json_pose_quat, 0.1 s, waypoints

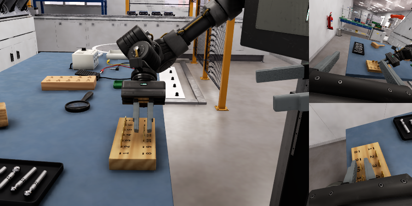R 553 30 68, 27 71 -66, 93 -36 0, 20. L 450 312 239, 86 -49 -17, -49 -87 4, 110. Camera 770 628 361, -36 -87 -34, -93 37 2
{"right": {"position": [0.553, 0.030, 0.068], "rotation": [0.236, -0.751, -0.513, -0.342], "gripper": 0.020}, "left": {"position": [0.450, 0.312, 0.239], "rotation": [0.180, 0.743, -0.180, 0.619], "gripper": 0.110}}

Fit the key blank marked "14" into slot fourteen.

{"right": {"position": [0.586, 0.035, 0.081], "rotation": [0.236, -0.751, -0.514, -0.340]}, "left": {"position": [0.450, 0.313, 0.239]}}
